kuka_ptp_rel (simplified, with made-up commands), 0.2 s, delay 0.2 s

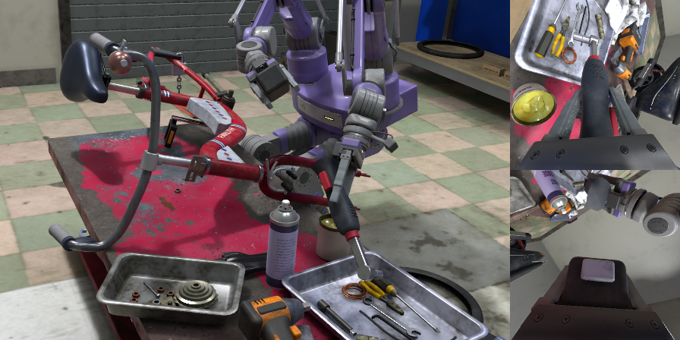R joints -41 46 97 85 32 -67, 546 481 375, 28 95 -12, -79 30 54, 62. L joints 45 38 114 25 40 -115, 527 682 186, 57 34 -75, 66 35 66, 53. Torso joints 23. Camera 1435 1598 815, -54 -74 -40, -82 57 6

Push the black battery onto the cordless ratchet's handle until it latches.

R: PTP_REL {A1 -0.85, A2 -0.31, A3 0.23, A4 -1.36, A5 -0.91, A6 1.29}
R: GRIP(51.9)
L: PTP_REL {A1 -0.16, A2 -4.92, A3 1.89, A4 2.21, A5 -2.77, A6 6.07}
L: GRIP(43.6)
